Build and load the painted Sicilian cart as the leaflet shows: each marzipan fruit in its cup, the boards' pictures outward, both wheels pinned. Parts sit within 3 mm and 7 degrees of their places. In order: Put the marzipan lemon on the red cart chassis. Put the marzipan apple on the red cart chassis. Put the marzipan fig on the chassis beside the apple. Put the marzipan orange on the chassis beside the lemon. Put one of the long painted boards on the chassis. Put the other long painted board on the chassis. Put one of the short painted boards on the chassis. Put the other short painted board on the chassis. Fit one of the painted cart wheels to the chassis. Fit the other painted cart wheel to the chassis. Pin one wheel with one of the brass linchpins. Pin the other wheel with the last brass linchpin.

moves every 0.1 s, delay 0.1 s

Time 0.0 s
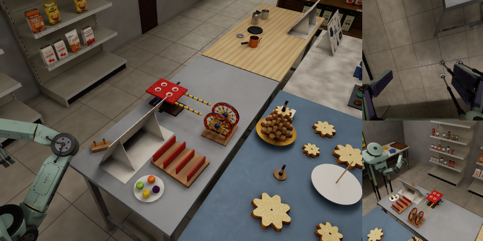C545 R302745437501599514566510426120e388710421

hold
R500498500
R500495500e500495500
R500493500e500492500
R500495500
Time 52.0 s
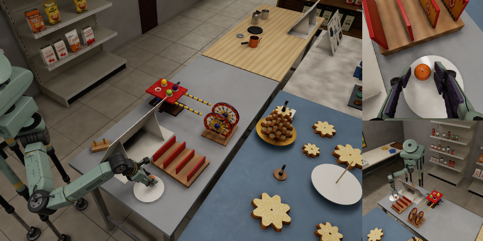C545 R468780426545586525550500413052e361761385

hold
hold
R500499500500501500482
hold
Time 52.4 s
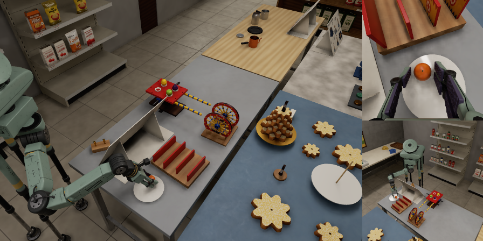C545 R468781426545586525549500413052e360761385

R500500500500500500500
hold
hold
hold
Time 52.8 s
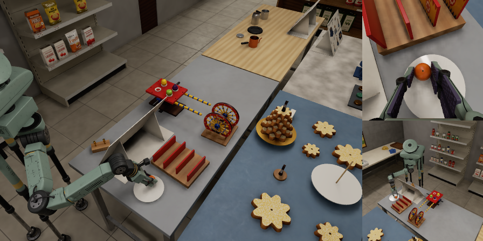C545 R468781426545586525549500413036e360761385

hold
hold
R500492501
R500482501
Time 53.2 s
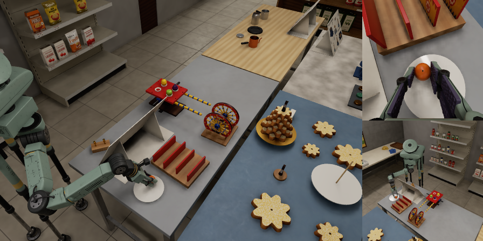C545 R468780426545586525549500413035e361761385

R500470501499500500500
R501460502498500500500
R504452506497501500500
R506449511495502499500
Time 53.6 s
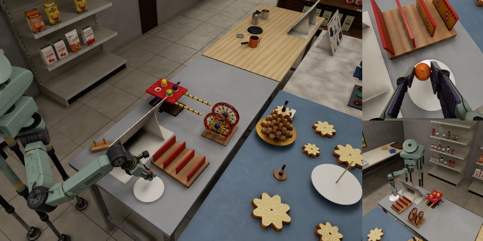C545 R469764428545586523549498413035e365750386

R510449518493502499500
R513452524493502499500
R517455530493502498500
R519460534493502497500e529467526
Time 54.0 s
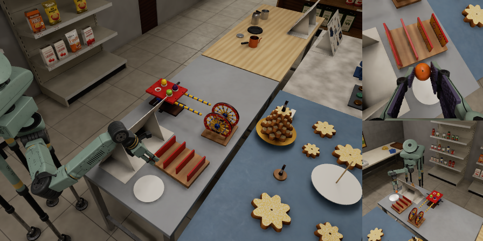C545 R474743437547587513546488412035e375732393

R520465537494501497500
R522468542495501497500
R523473544496501497500
R523476546497501497500
